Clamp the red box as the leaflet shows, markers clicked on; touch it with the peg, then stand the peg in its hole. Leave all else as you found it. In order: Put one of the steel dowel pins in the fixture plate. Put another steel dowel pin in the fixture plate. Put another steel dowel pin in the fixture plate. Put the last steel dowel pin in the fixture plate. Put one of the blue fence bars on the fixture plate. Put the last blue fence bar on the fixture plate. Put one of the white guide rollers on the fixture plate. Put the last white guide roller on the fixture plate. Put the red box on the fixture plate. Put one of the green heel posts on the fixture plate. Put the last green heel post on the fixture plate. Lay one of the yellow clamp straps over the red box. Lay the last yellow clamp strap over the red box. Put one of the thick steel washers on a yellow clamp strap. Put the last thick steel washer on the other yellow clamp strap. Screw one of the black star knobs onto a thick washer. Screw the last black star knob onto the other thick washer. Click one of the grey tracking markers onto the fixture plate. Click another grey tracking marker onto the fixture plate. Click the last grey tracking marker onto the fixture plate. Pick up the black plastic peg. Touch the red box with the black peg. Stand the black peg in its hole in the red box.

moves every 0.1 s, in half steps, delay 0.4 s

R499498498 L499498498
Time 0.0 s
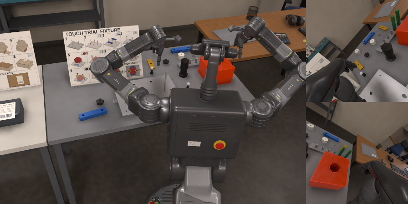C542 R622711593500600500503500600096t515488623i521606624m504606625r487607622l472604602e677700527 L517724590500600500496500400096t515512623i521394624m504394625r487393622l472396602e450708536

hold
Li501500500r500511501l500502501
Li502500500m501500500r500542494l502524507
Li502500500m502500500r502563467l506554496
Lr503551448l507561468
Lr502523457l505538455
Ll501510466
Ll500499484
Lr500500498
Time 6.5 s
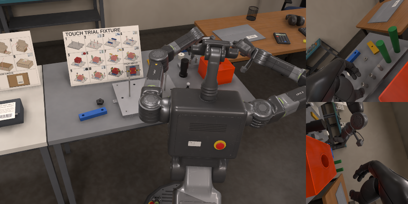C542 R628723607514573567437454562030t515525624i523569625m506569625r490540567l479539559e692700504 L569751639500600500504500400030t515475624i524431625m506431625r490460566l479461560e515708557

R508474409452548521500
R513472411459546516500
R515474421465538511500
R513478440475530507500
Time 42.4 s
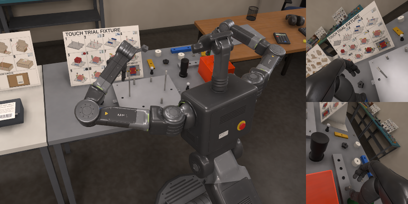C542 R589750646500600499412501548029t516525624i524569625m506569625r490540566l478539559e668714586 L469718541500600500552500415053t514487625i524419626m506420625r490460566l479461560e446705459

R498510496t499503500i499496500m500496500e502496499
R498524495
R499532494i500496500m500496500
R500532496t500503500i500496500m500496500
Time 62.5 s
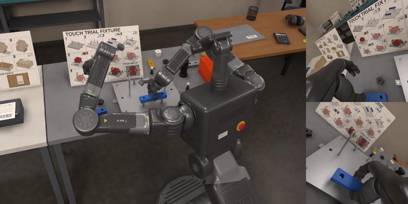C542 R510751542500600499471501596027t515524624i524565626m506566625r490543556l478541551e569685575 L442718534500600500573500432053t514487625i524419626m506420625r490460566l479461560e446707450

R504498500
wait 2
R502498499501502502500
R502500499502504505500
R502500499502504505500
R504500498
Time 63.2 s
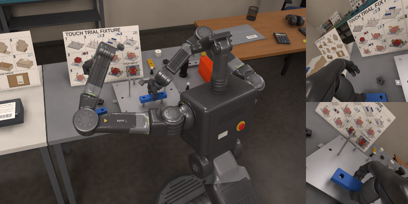C542 R510751542500600499471501596027t515524624i524565626m506566625r490543556l478541551e570685575 L442718534500600500573500432053t514487625i524419626m506420625r490460566l479461560e446707450

R504502498
R502506499
R502508499e494516501
R502510499e495518502
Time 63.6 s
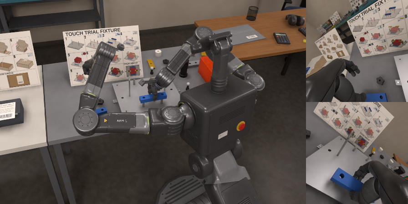C542 R510751542498600501473499596027t515524624i524565626m506566625r490543556l478541551e569685575 L442718534500600500573500432053t514487625i524419626m506420625r490460566l479461560e446707450

R504510498t503519495i499488496e494518501
R504510500e494518501
R503508501e497516503
R502510499e494518501
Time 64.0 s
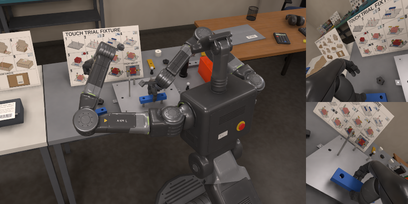C542 R510753542498600501473499596027t515524624i524565626m506566625r490543556l478541551e569688576 L442718534500600500573500432053t514487625i524419626m506420625r490460566l479461560e446706450

R502508499e493518499
R504512498e493518499
R504510498e496518502
R502510499e496518502
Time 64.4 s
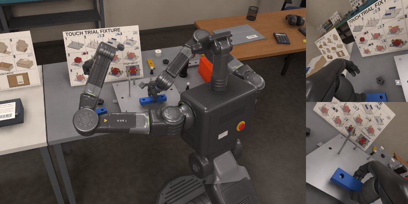C542 R510755542498600501473499596027t515524624i524565626m507566625r490543556l478541551e568690576 L442718534500600500573500432053t514487625i524419626m506420625r490460566l479461560e446707450

R503510501e496518502
R503510501e496518502
R503508501e496516500
R504508498e495516498
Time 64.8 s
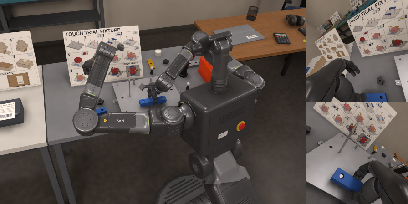C542 R510758542497600501473499596027t515524624i524565626m507566625r490543556l478541551e567695577 L442718535500600500573500432053t514487625i524419626m506420625r490460566l479461560e446706450

R504508498e495516498
hold
hold
hold
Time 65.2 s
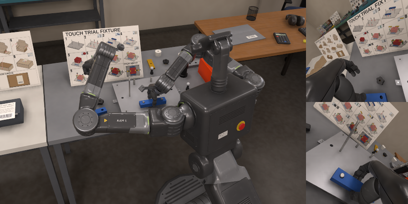C542 R510760542498600501473499596027t515524624i524565626m507566625r490543556l478541551e567698577 L442718534500600500573500432053t514487625i524419626m506420625r490460566l479461560e446706450

Rt502513497i499492498m499495498 L496526491500508500500
R502496499t501504500i500498500m500498500 L490556483500518500500
Rt500499500i500501500m500501500 L483592471500528500500
R502492499t500499500i500501500m500502500 L480610465500534500500
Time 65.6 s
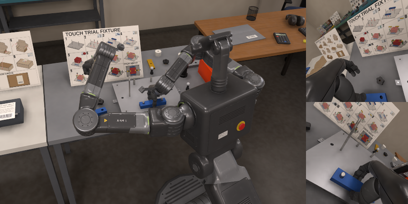C542 R510761542498600501473499596027t515524624i524565626m507566625r490543556l478541551e567699578 L442718534500600500573500432053t514487625i524419626m506420625r490460566l479461560e446706450

R503472501t500499500i500502500m500502500 L477624462500538500500
R504444505501500502500t500498500i500502500m500502500 L478622464500538500500
R505416522500502504500t500494500i500508500m500506500r500499502l500500502e526450508 L484604474502528499500
R507404541499504507500t500490499i499513499m500511500r500498504e547418512 L491580484503516501500
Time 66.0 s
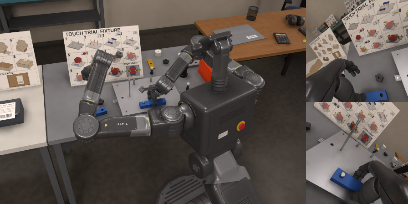C542 R510761542498600501473499596030t515522625i525566626m506567625r490543556l478541551e567699578 L439731531500600500563500423053t514487625i524419626m506420625r490460566l479461560e448712436

R509402566498506510500t500488499i499516499m500515500r500499503l501498505e569400513 L499544492
R511412585496506511500t500493500i499511499r500499506l500499503e580422524 L501516497500502500500
R512438606496506511500i500505500l501498504e586470541
R512466621497506512500r500499505e581502545
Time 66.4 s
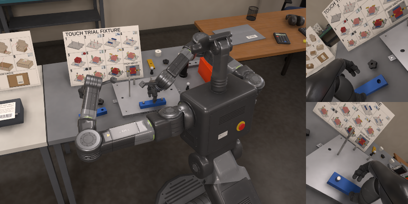C542 R510749545496600501473498596039t515518625i525572626m506572625r490542557l478541552e572689579 L435754525500600500545499410053t514487625i524419626m506420625r490460566l479461560e453713425

R513488630499506512500r500500502l501499503 L502496499
R513494630499506512500r500500502
R515500629499506512500e570542539
R514500631499506512500e567542534
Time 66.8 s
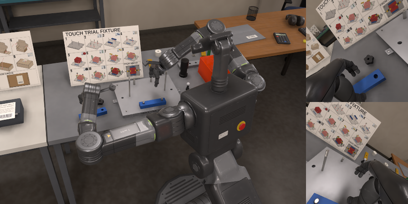C542 R512734562489599499477499597061t515509625i524585625m506585625r490541563l478539557e589680586 L434758524500600500543500410053t514487625i524419626m506420625r490460566l479461560e453713424

R513500630499506512500e557536525
R514496631499506513500e554526518
R515500629499508513500e541528515
R513498630499508513500e533526511
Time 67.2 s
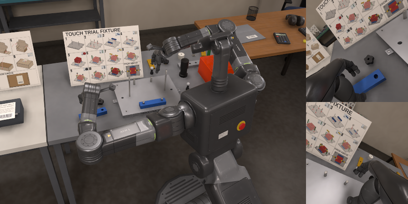C542 R514734589481598498482499598061t515509625i524585626m506585625r490540566l479539559e604687594 L434758524500600500543500410053t514487625i524419626m506420625r490460566l479461560e453713424

R513500630499506512500e524526509
R513500630499506512500e514524507
R513496628499506513500e502522505
R513500628499506513500e493524503
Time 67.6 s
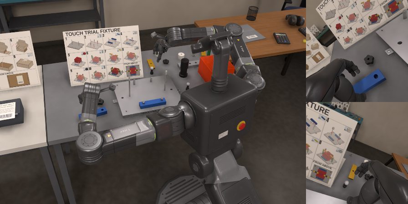C542 R516734615473596497486499599061t515509625i524585626m506585625r490540566l479539559e613692597 L434758524500600500543500410053t514487625i524419626m506420625r490460566l479461560e453713424

R513518623499506513500
R510540618499508513500
R510572598499508513500
R506592578499508513500
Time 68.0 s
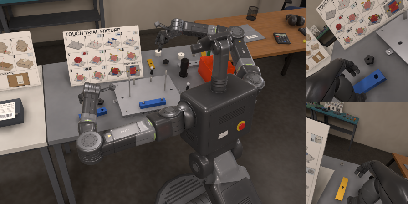C542 R518734638466594497490499599061t515509625i524585626m506585625r490540566l479539559e615696598 L434758524500600500543500410053t514487625i524419626m506420625r490460566l479461560e453713424

R504590549
R502574525501504506500e487538499
R499542507
hold
